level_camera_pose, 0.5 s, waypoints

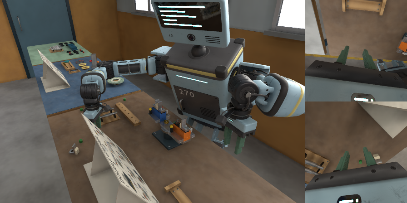R -299 605 872, 0 100 0, -17 0 -99, 43. L 252 472 560, 0 100 -1, -38 1 92, 43. Base. Camera 701, -2 47 88, 100 3 0
R425651468500600500483500401043 L563618390500600499462501592043 B500500500

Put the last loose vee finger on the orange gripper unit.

R402653454499600500487500401043
